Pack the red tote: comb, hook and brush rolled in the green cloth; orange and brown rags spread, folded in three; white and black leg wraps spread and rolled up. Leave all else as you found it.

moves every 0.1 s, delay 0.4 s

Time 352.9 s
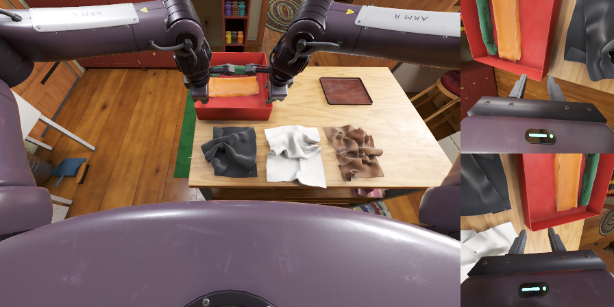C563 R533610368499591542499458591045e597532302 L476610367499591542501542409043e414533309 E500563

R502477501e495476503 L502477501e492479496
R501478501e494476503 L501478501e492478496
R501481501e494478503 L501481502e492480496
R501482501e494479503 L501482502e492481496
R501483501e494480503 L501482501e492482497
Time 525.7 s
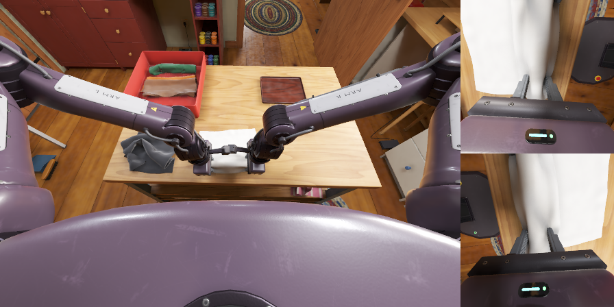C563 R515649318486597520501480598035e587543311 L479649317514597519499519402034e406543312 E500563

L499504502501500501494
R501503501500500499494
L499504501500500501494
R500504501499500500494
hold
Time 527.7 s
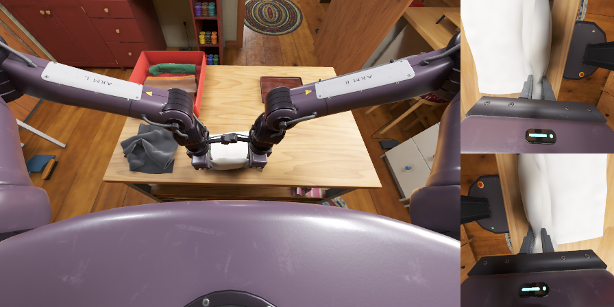C563 R515643316486599498500502600015e588538310 L479643315514599498499498400016e405539311 E500563

R500497499 L500497499493500500500
R500500500497500500504
hold
hold
hold
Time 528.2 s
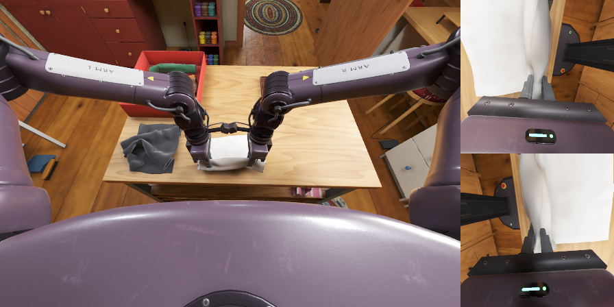C563 R515639314485596477500523597012e587538311 L479639313515596477500477403016e407538311 E500563

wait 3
R501502502 L500502502
hold
hold
R500502502
hold
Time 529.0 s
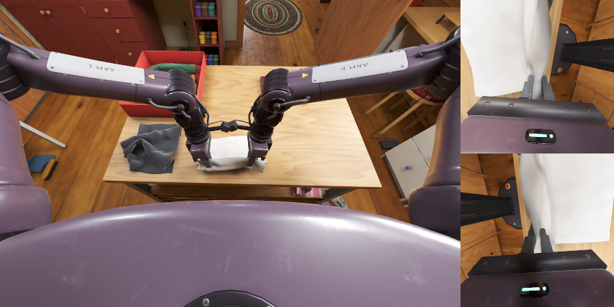C563 R515639314485596476500524597012e587538311 L479639313514596476499476403015e407538311 E500563

R500502501500500499500
R500504502 L500504502
R500509504 L500509505
R500513506 L500513507
R500514508 L500514508
R500514508 L500514508
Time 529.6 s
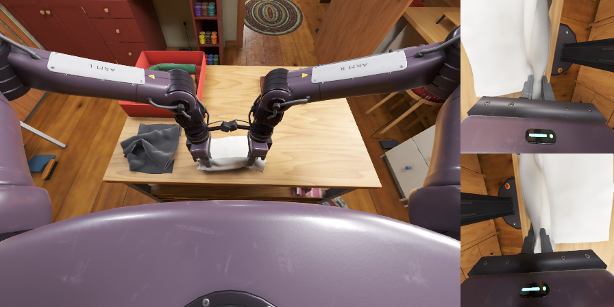C563 R515639314486596476501524597012e586539311 L479639313514596476499476403015e407539311 E500563

R500514507 L499514507
R500512506500500500510 L499512506500500501510
R501507504500500500505
R501504502500500500521 L500503503500500500518e500494499
R501503501 L500501502e498494498
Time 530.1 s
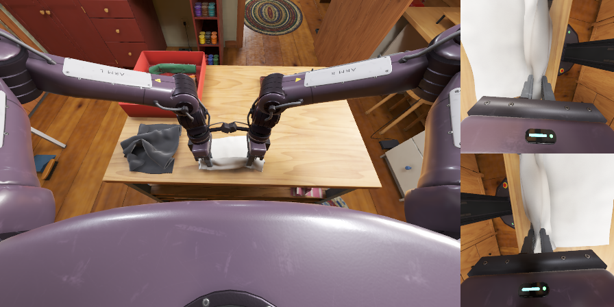C563 R515645317486596476501524597012e584542312 L479645316514596476499476403015e409542313 E500563

R501503501499500499533 L500500502500501500521
R500502502 L500500502
R500502502500500500500
R500501501 L500501502
R500497502 L500496503
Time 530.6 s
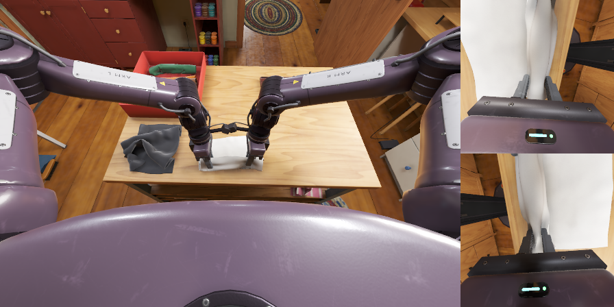C563 R515647318485596477501524597020e583543313 L479647318514596476499476403040e410542314 E500563

R500487505501500500500e504486496 L500486506501500500500
R499478507502500500500 L500479508
R499475507502500500500 L500476509502499500500
R501479511502500499497 L499479513503500501497
R503488522504500497500 L496489522504501503500
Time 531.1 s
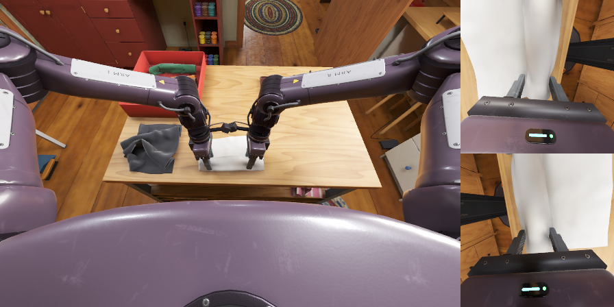C563 R515645319486596477501524597050e584541312 L479645318514596477499476403050e410540313 E500563

R505497531505499496500 L492497529504501504496
R506501534504499496500 L490501531504500504500
R505503533504500496496e489491502 L489503531505500505500e506490500
R504506532505500495500 L488505529505501505500
R503509531506499495500 L486509527505501505496
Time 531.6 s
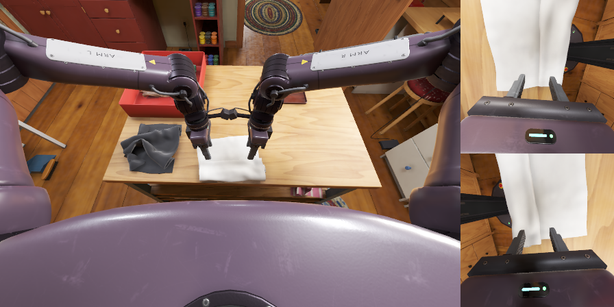C563 R516634327488598483501518598050e583534312 L477634326511598482499482402046e410534313 E500563

R502515529506499495500 L485516523505500505500
R501516524504500496500 L487517517504500504500
R500510513502500498500 L493510509
R500504505501500500497
L501501501501500500500
